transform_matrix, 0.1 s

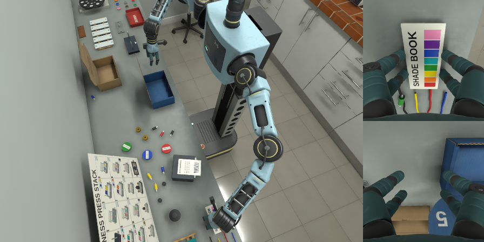R 363 -306 990, 14 0 -99, 1 100 0, 59, tips 18 -37 131, 19 38 131, -19 37 131, -19 -37 131. L 345 658 875, 0 0 -100, -100 3 0, 50, tips 19 33 130, 19 -33 131, -19 -33 131, -19 34 131. Base. Camera 476 602 1883, -14 -43 -89, -94 34 -2
right matrix: -0.990 0.009 0.137 0.363 0.009 1.000 -0.004 -0.306 -0.137 -0.003 -0.991 0.990; gripper: 0.059; thumb: 0.018 -0.037 0.131; index: 0.019 0.038 0.131; middle: -0.019 0.037 0.131; ring: -0.019 -0.037 0.131
left matrix: -0.028 -1.000 0.003 0.345 -1.000 0.028 0.002 0.658 -0.002 -0.003 -1.000 0.875; gripper: 0.050; thumb: 0.019 0.033 0.130; index: 0.019 -0.033 0.131; middle: -0.019 -0.033 0.131; ring: -0.019 0.034 0.131
base: 0.000 0.000 0.000

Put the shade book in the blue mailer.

right matrix: -0.991 0.009 0.137 0.363 0.009 1.000 -0.004 -0.306 -0.137 -0.003 -0.991 0.990; index: 0.019 0.037 0.131; middle: -0.019 0.038 0.131
left matrix: -0.028 -1.000 0.003 0.345 -1.000 0.028 0.002 0.658 -0.002 -0.003 -1.000 0.883; gripper: 0.035; thumb: 0.019 0.018 0.127; index: 0.019 -0.009 0.125; middle: -0.019 -0.009 0.125; ring: -0.019 0.011 0.125
